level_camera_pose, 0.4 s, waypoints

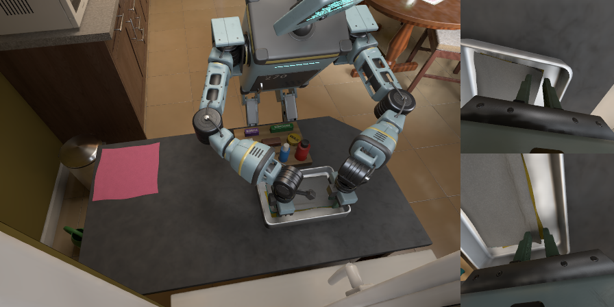R 160 890 387, 0 100 0, 15 0 -99, 24. L 363 889 418, 0 100 -1, 15 -1 -99, 24. Base. Camera 925, -1 81 58, 100 1 0
R540723347500600500515500401024 L591722354500600499515499401024 B500500500

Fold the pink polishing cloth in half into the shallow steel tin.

R540716344499600500515500401024 L591716352500600499515499401023
